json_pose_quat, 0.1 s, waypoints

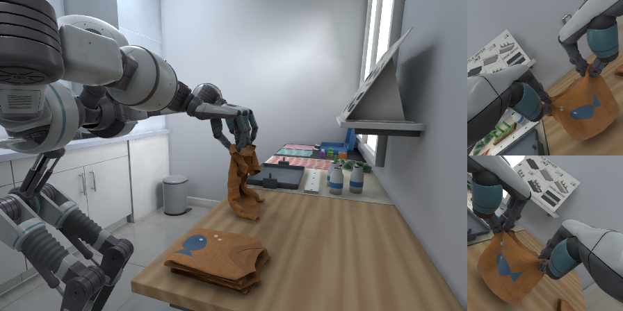R 702 -62 228, 41 1 -91, 91 11 41, 0, tips 22 38 152, 30 57 153, 8 58 153. L 720 79 227, 39 -12 -91, -85 34 -41, 0, tips 22 -43 153, 30 -61 154, 5 -56 152. Base. Camera 816 -886 358, -15 97 -19, 99 15 1
{"right": {"position": [0.702, -0.062, 0.228], "rotation": [0.151, 0.653, 0.728, 0.143], "gripper": 0.000, "thumb": [0.022, 0.038, 0.152], "index": [0.030, 0.057, 0.153], "middle": [0.008, 0.058, 0.153]}, "left": {"position": [0.720, 0.079, 0.227], "rotation": [0.130, -0.552, 0.808, -0.162], "gripper": 0.000, "thumb": [0.022, -0.043, 0.153], "index": [0.030, -0.061, 0.154], "middle": [0.005, -0.056, 0.152]}, "base": [0.000, 0.000, 0.000]}

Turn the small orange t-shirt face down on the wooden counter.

{"right": {"position": [0.684, -0.060, 0.268], "rotation": [0.177, 0.647, 0.724, 0.160], "thumb": [0.025, 0.070, 0.140], "index": [0.028, 0.039, 0.144], "middle": [0.006, 0.051, 0.148]}, "left": {"position": [0.702, 0.080, 0.268], "rotation": [0.153, -0.547, 0.802, -0.184], "thumb": [0.025, -0.076, 0.139], "index": [0.029, -0.039, 0.144], "middle": [0.007, -0.051, 0.148]}, "base": [0.001, 0.000, 0.000]}
